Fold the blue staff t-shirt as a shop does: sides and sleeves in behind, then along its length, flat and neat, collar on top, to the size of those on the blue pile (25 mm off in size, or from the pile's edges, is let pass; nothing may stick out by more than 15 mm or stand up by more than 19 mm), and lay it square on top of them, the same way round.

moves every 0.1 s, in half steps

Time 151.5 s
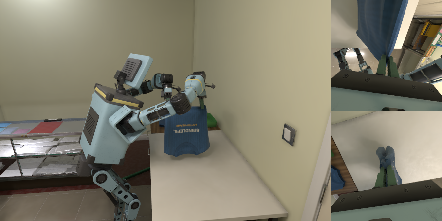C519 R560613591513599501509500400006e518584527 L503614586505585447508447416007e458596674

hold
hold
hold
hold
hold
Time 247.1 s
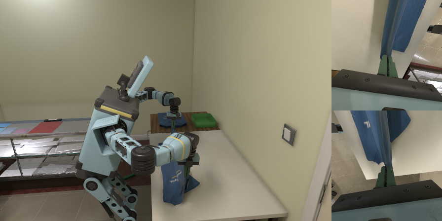C519 R524673486493600499599507510004e475611432 L511674642492600499401492490003e462615698

R533538502501500504500 L533538502500500502500
R534538504 L533538502499500504500
R534536504499500502500 L533538502
R534536504499500502500 L534536504500500502500
R533536502499500504500 L534536504500500502500
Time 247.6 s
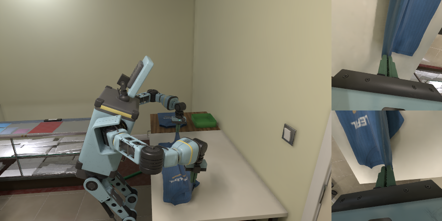C519 R534684488489599499599511509004e483614438 L521685643489599499401489490003e468619693

R533536502e531506528 L535536502499500504500
R534536504501500504500 L535534502499500504500
R536534504501500504500 L533534502501500504500
R533534502499498504500 L534536504501500504500e525510476
R533532502499498504500 L534534504499500504500
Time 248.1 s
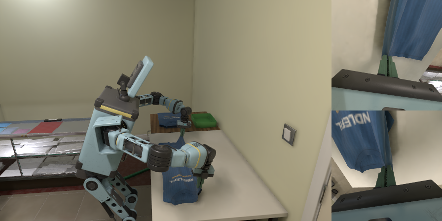C519 R544693488485599499598515510004e491618445 L530695644484599499402484490003e475623687

R533534502499500504500 L535532502
R536532504 L533532502499500504500
R536530504499500502500 L536530504
R533528502499500504500 L533530502501500504500
R531526503 L531528503
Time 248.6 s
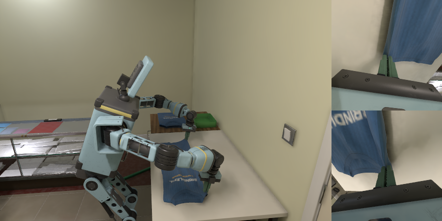C519 R552701489481598498598519510004e498623455 L538703645481598498402481490003e482628679

R530524503500500502500 L530522503500500502500
R528520504 L525520502
R525516502 L523518501
R521514501498500500500 L521514501500500500500
R517512502 L517512502
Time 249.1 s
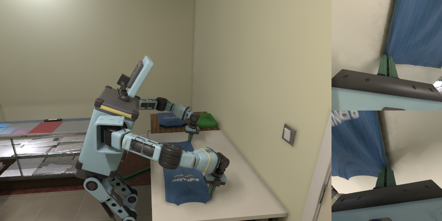C519 R560706490480598498598520510004e503627463 L546708645480598498403480490003e487632671

R513510503 L513510501500500502500
R510508500500500502500 L511508502
hold
hold
L500500502
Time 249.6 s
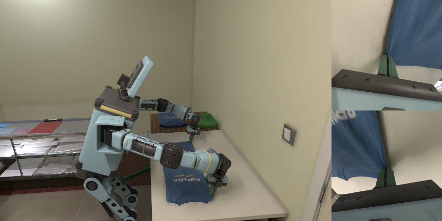C519 R561708490479598498597521510004e504629467 L547709645479598498403479490003e488633668

hold
hold
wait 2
R504500499 L502500501
R508500498 L503500503
R508500498 L503502503
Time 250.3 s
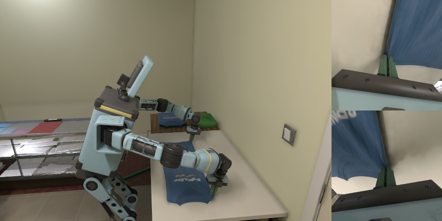C519 R562708490479598498597521509004e504629468 L548709646479598498403479490003e488633668

R506500499500500500513 L502502501498500500513
L502500500
R502502500
hold
hold
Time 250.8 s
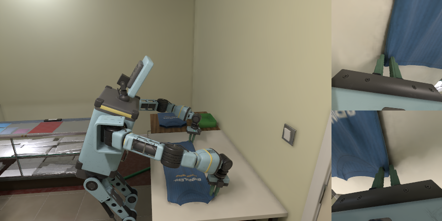C519 R563708490479598498597521510017e505630469 L548709646479598498403479490016e489633668

hold
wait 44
R502498501500500498506 L502500500501500498506
R511498502501500494500 L511500502501500494500
R519498502502500489505 L519498504502500489505
R523496503502500483500 L523496503502500483500
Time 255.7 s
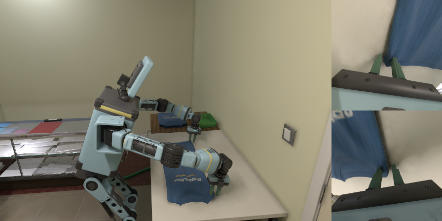C519 R565708490483599499598517510028e505629468 L550709646483599498402483490027e488633668

R528492504503500479503 L527492502501500479503e492484518
R527488502501500479500 L528488504501500479500
R525484502502500481504 L528482504502500481504
R519470502501500487500 L519468502501500487500
R508452500501500496504 L508452500501500496504
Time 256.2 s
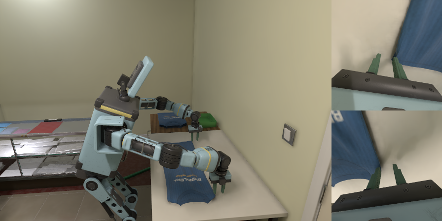C519 R571704491499600500600501510035e503626463 L557706647499600500401499490034e487629672

R498434499e494460485 L496434499
R489430498 L489430498
R492452500 L492452500
L496486501
R500502500
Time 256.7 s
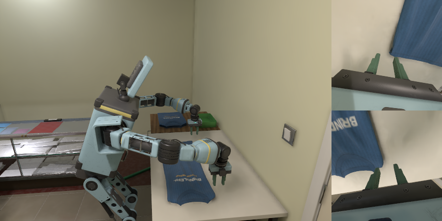C519 R570690491500600501600500510039e501619460 L555692647500600500400500490038e485623675

hold
hold
R498500500500504500500 L495498497500498500500
R498500500500508500500 L493500496500494500500
R496500501500514500500 L489500496500490500500
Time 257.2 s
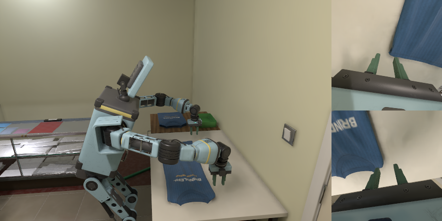C519 R570690491500600501600500508039e501619460 L555692647500600500401500489038e485623676

R494500501500518500500 L485500495498488500500
R492500502500522500500 L480500492498484500500
R490500502500526500500 L475500491499482502500
R490500502500530500500 L471500490499480502500
R488500503500534500500 L471500488499478502500e486492518
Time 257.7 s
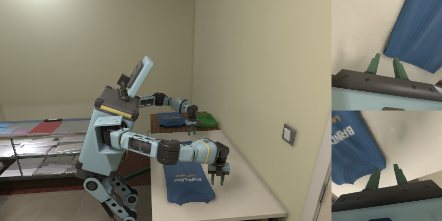C519 R568690491500600501599500485039e500618458 L549692644499600499404499473038e482623680

R488500503498536500500 L469500489499476502500
R488500501498534500500 L468498487499476502500
R488500501500534500500 L468500487498476500500
R488500503500536500500 L469500489498476500500
R488500503500536500500 L467500489497476503500
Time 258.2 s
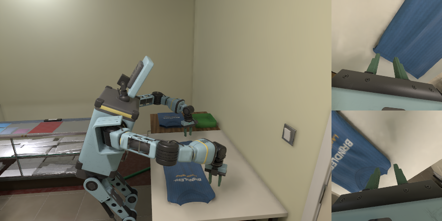C519 R565690492500600500588500453039e499618456 L541692641499600497412497452038e478622684

R488500503500534500500 L469500489497476503500
R488500503500534500500e497490495 L469500489499476502500
R488500503500536500500 L469500489499476502503
R488500503500536500500 L466500487499476502500
R488500503500534500500 L468500487499476502500e485494514
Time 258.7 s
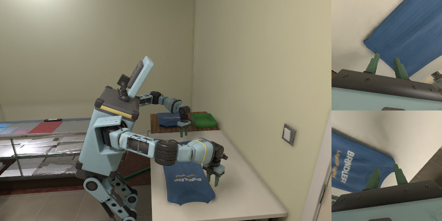C519 R562691492500600500568500427039e498616454 L532692638498600495426495433041e474623688

R488500503500534500500 L469500489497476503500e486494511
R488500503500536500500 L469500489497476503500
R488500503500536500500 L467502489499476502500
R488500501500534500503 L469500489498476500500
R488500503500534500500 L469500489498476500500
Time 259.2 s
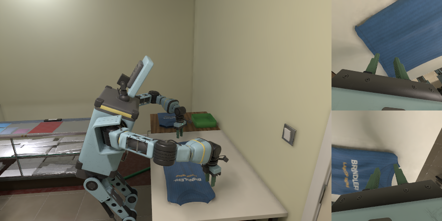C519 R559690493501600500541500409039e496615452 L523692635498600492443492418041e470622692

R488500503500536502500 L468500487499476502500
R488500503500536502500 L469500489499476502500
R488500503500534500500 L469500489499476502500
R488500503500534500500 L469500489497476503500
R488500503500536500500 L469500489496476501500
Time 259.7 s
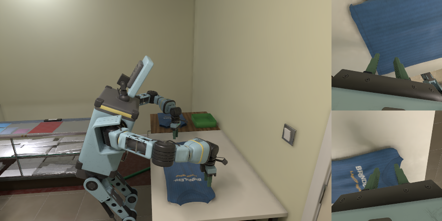C519 R556690494500600500513500401042e495615451 L515692632498600490461491409041e466623695

R488500503500536500500 L469500489498476500500
R488500503500534500500 L468500487499476502500
R488500501500534500500 L471500488499476502500e493492506
R488500501500536500500e497492497 L471500488499476502500e490494509
R486500503498536500500 L469500489499476502500
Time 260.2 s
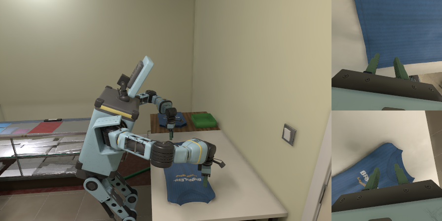C519 R552691494500600500476500403042e494615449 L506692628500599488485488402041e463622697

R489498505500534500500 L469500489498476500500
R488502503500530502500 L471502490498478500500
R490500500500528500500 L475500489499482502500
R492500502500524500500 L480500492499484502500
R494502501500520500500 L482500494498486500500
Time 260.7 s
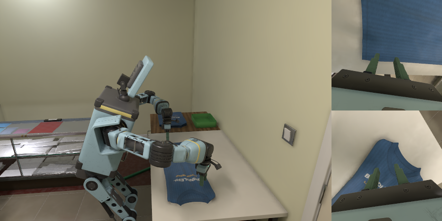C519 R549690495500600500450500413042e493614448 L499692625501599487504487401041e460623698

R496500501500514500500 L486500495498490500500
R496500501500510500500 L491500496498494500500
L496500499
R500500500500502500500
R500500500
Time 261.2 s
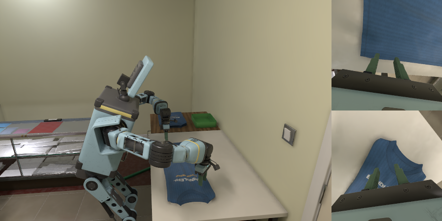C519 R549690495500600500443500418042e492614447 L497692625502599486509486401041e459624699

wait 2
L500500498
L501500496 B500500502
L504500493 B500501504
L506500492500502500500 B499501505
L506500492 B499501506
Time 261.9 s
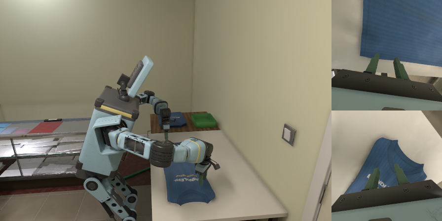C519 R549691497500600500444500417042e493614448 L497692625502599486510486402041e459624699

L508500490500502500500 B499501507
L509500486500504500500 B499502508
L510500483500504500500 B499502509
L512500483500504500500 B499502511
L514500480500506500500 B499502512
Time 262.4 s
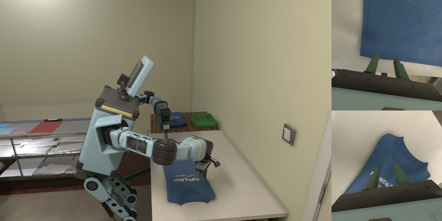C519 R551690502500600500447500415042e496614452 L497692624502599486510486401041e459624698

L513500478500506500500 B499502513
L515500476500506500500e528494481 B498503515
L517500475500506500500 B498503516
L519498475500506500500 B498503516
L518500473500506500500 B498503517
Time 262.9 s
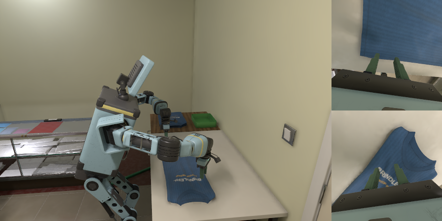C519 R553690511500600500451500413042e501614458 L497692624501599486509486401041e458624698

L520500471500508500500 B498504519
L519500469500508500500 B498504520
L521500468500508500500 B498504520
L523500466500508500500 B498504520
L522498464500508500500 B498504521
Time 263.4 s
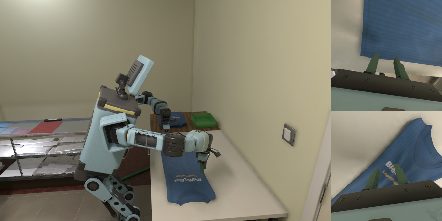C519 R555690524500600500458500409042e508614467 L497692625501599486510486401041e455625696

L522500464500508500500 B498504523
L524500463500510500500 B497504523
L524500463500510500500 B497504523
L524500462500510498500e534496469 B497504524
L526500461500510498500 B498505525
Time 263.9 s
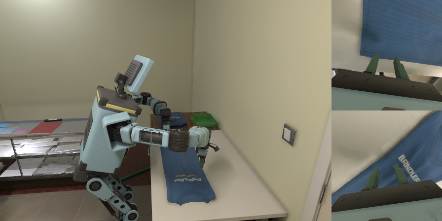C519 R556690539500600500466500406042e514614478 L497692624501599486509486401041e452625694

L526500461500510500500 B498505525
L526500461498508500500 B497505524
L526500461498510500500 B497504525
L525498459500510500500 B497504525
L527498459500510500500 B497505525
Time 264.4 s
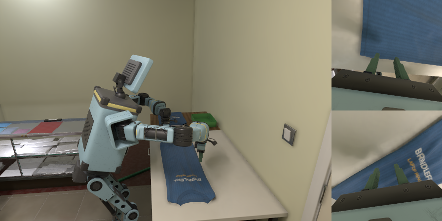C519 R556690555500600500475500403042e520614490 L497692625501599486510486401041e447626691

L528500461500510500500 B497505525
L526500463500510500500 B497505525
L526500461500510500500 B498504525
L525500459500510500500e529496465 B498504524
L526502461500508500500 B497504524
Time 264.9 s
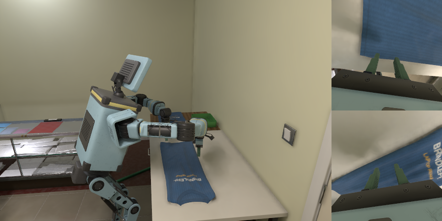C519 R554690571500600500484500401042e524614503 L497692625501599486510486401041e443627687

L524500463500508498500 B497505524
L522500462500510498500 B497505524
L522500464500510500500 B498504523
L525500465500508500500 B498504522
L525500465500508500500 B498504521
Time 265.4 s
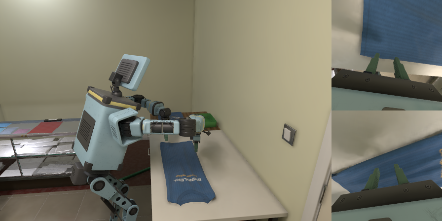C519 R552690584500600500492500400042e527614516 L496692625501599486510486401041e438628682

L521500466500508500500 B498504520
L519500469500508500500 B498504520
L520500471500508500500 B498504519
L520500471500508500500 B498503518
L518500471500506498500e518494473 B498503517
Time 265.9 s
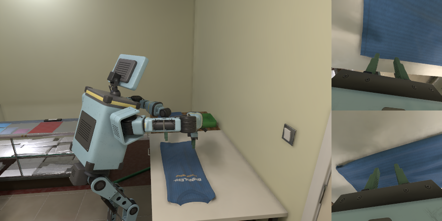C519 R548690598500600500500500400042e529614526 L497692625501599486510486401041e434629677

L518500473500506498500 B498503517
L517498477500506500500 B498503516
L513500478500506500500 B498503514
L513500478500506500500 B498502513
L512500481 B499502512
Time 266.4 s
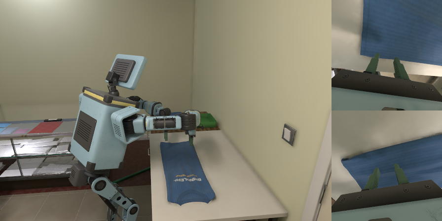C519 R545690607500600500506500400042e530614535 L496692625501599486510486401041e431628673

L512500483500504500500 B499502511
L511500487 B499502509
L508500490500502500500 B499502508
L507500488500502500500 B499501507
L506500490500504500500 B500501506
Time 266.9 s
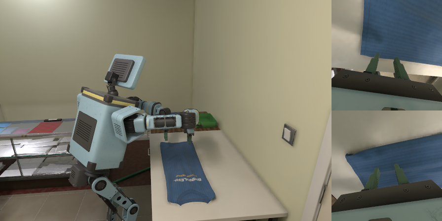C519 R542690613500600500509500400042e530614540 L496692625501599486510486402041e429629670

L504500493 B500501504
L503500495 B500501503
L501500498
hold
hold
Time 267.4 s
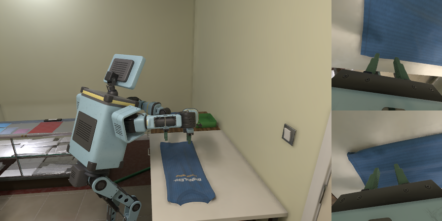C519 R542690614500600500510500401042e530614541 L496692625501599486510486402041e428629670

hold
hold
R500502502 L499500496
R500506502 L500502492501500498500
R503510503 L501504485503500497500
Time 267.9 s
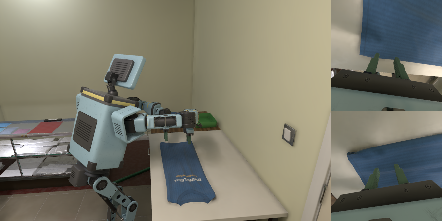C519 R542691614500600500510500401042e530614541 L496692624502599486510486401041e429629670

R503512503 L500506484503500497500
R503516505 L501508479503500497500
R503518505 L501512479505500497500
R503522505500502500500 L500516475507500494500
R505524503 L500518475507500494500
